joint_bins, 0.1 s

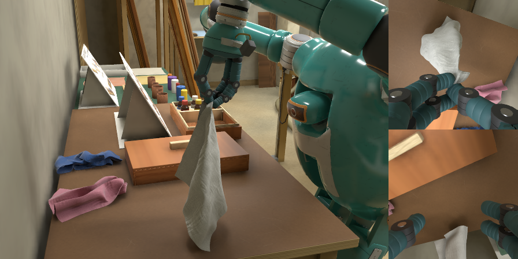R joints 103 76 -57 128 108 -75 -78, 380 -100 236, 15 37 -92, -93 38 0, 59, tips 0 -39 146, 12 37 147, -12 37 147. L joints 115 68 -64 102 -78 100 74, 488 179 301, 23 -2 -97, 95 20 22, 0, tips 0 2 145, 12 -6 147, -12 -2 146. Torso joints 454. Base. Camera 716 874 502, -25 -90 -34, -96 27 0

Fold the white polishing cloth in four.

127 128 128 130 126 131 128 119 128 128 128 128 128 128 128 128 128 130 131 129 132 130 129 145 0 128 128 128 128 128 128 128 128 128 128 128 128 128
